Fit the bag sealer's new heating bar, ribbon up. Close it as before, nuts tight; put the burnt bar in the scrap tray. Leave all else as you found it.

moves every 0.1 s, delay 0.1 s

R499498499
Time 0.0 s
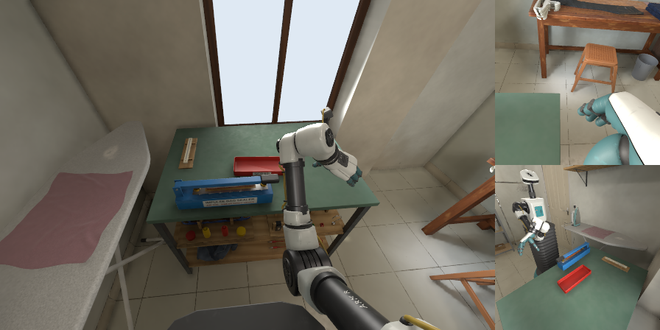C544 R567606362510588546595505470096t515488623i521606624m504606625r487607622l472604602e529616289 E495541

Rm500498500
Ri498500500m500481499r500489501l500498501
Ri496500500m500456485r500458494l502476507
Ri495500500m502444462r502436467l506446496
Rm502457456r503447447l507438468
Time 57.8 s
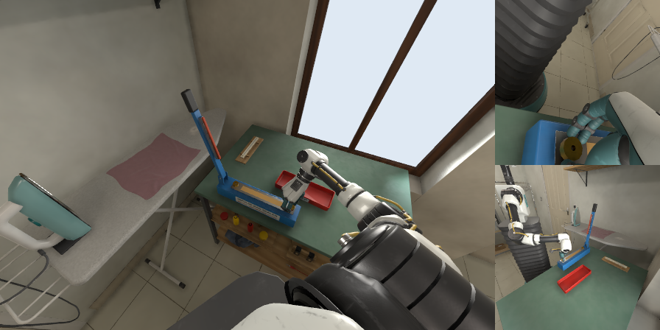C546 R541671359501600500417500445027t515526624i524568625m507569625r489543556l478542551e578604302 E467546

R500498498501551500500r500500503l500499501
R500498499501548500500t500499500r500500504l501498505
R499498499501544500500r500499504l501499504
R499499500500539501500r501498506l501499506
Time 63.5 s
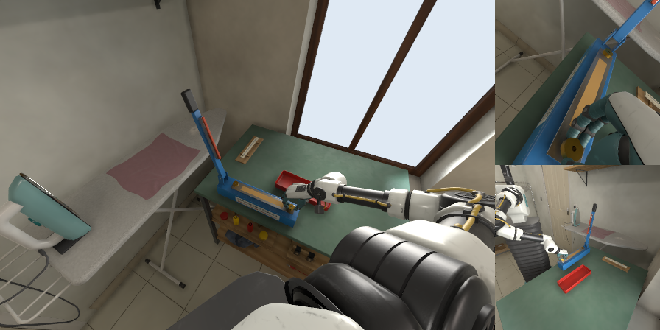C546 R541671359500600500408500539019t516529624i523564625m506563625r490543556l478541551e600578295 E467546

R499499500500462500500t498515496
R499499500499457500500
R499499500499453500500
R499499500499450500500
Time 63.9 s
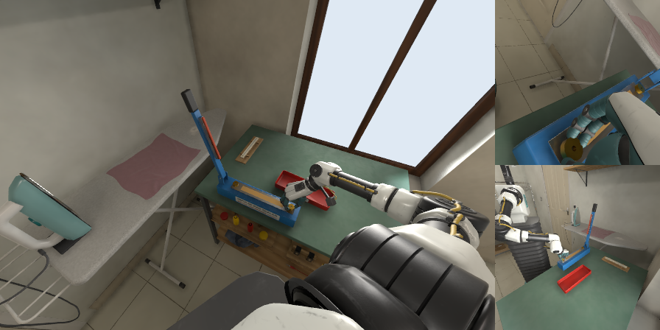C546 R541671359500600501401500490019t515529624i524564625m506563625r490543556l478541551e595587297 E467546

R499499500499448499500
R499499500499451499500
R499499499499457499500
R499498499499471499500
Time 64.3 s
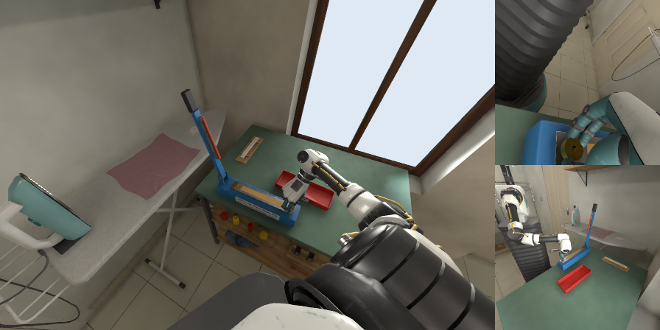C546 R541671359499600500426500432019t515529624i524564625m506563625r490543556l478541551e578603303 E467546

R499498499500485499500
hold
hold
R499499500499502499500t498514496i499492498
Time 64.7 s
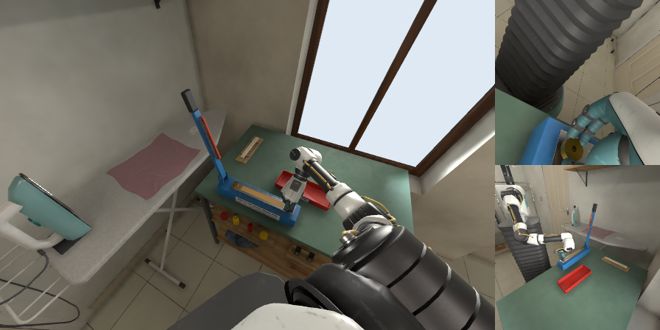C546 R541671358500600500441500419019t515529624i523564625m506563625r490543556l478541551e571607305 E467546

R499499500499505500500t499506498i500496499m500497499
R499498500500513500500t500499500i500501500m500501500
R499498500501522500500t500497500i500503500m500503500
R500499500500535500500t500496500i500505500m500504500
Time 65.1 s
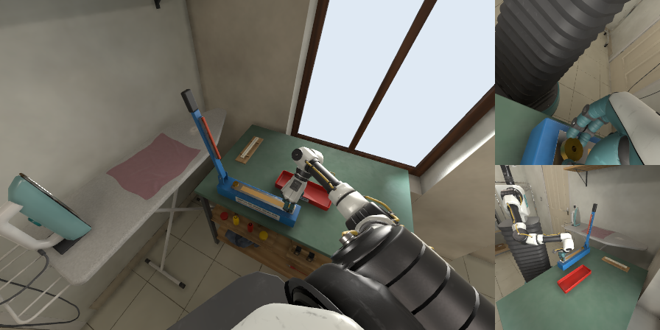C546 R541671358500600500433500426022t514527624i524564625m506565625r490543556l478541551e572607305 E467546

R500499499500546500500
R500498499500551500500
R499498498500551500500m500502500
R499498499500548500500t501500500r500500503l500499504
